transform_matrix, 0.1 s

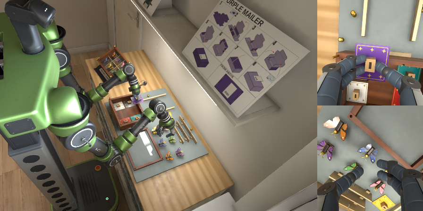R 551 -119 909, 0 0 -100, -71 71 0, 24, tips 0 -21 145, 12 20 147, -12 20 147. L 509 222 904, 20 9 -98, 1 -100 -9, 13, tips 0 16 144, 12 -15 147, -12 -14 146. Base. Camera 108 -701 1982, 36 56 -75, 90 -42 11
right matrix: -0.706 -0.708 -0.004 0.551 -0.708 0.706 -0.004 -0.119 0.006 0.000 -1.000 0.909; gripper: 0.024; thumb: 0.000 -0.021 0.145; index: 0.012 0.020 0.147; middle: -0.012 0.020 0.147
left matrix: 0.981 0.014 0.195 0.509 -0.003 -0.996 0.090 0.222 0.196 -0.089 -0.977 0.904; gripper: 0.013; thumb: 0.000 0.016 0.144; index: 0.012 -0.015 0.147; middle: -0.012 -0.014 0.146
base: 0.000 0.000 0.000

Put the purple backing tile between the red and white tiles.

right matrix: -0.706 -0.708 -0.005 0.551 -0.708 0.706 -0.003 -0.119 0.005 0.001 -1.000 0.909; index: 0.012 0.020 0.146; middle: -0.012 0.020 0.146
left matrix: 0.982 0.014 0.188 0.443 -0.003 -0.996 0.088 0.200 0.189 -0.087 -0.978 0.903; gripper: 0.000; thumb: 0.000 0.007 0.141; index: 0.012 -0.007 0.144; middle: -0.012 -0.006 0.143
